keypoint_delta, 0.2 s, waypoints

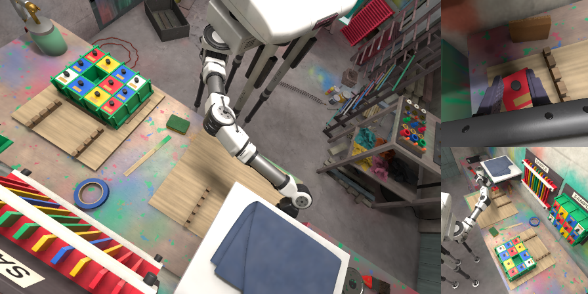R 309 746 -47, -41 69 -60, -83 0 56, 36. Base. Camera 1753, 21 91 36, 97 -22 0

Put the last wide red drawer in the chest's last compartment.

R502520500500501500500502500 B500500500
